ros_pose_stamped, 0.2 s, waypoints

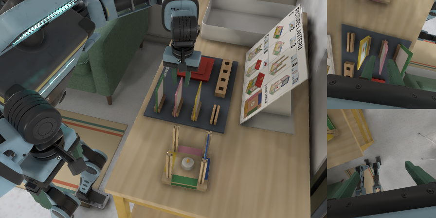R 365 -256 292, 0 0 -100, 0 -100 0, 110. L 449 251 166, 1 -1 -100, -99 -13 -1, 30. Base. Camera 695 -487 904, -26 61 -75, 92 39 0
right_pose: {position: {x: 0.3647, y: -0.2565, z: 0.2921}, orientation: {x: -1.000, y: 0.000, z: 0.000, w: 0.001}}
right_gripper: {position: 0.1100}
left_pose: {position: {x: 0.4490, y: 0.2509, z: 0.1664}, orientation: {x: -0.750, y: 0.661, z: -0.005, w: 0.000}}
left_gripper: {position: 0.0300}
base: {forward: 0.0000, left: 0.0000, turn_left: 0.000}

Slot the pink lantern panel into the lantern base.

right_pose: {position: {x: 0.3648, y: -0.2560, z: 0.2915}, orientation: {x: -1.000, y: 0.000, z: 0.000, w: 0.000}}
left_pose: {position: {x: 0.4369, y: 0.2671, z: 0.1099}, orientation: {x: -0.749, y: 0.662, z: -0.002, w: 0.001}}
base: {forward: -0.0001, left: -0.0002, turn_left: 0.000}
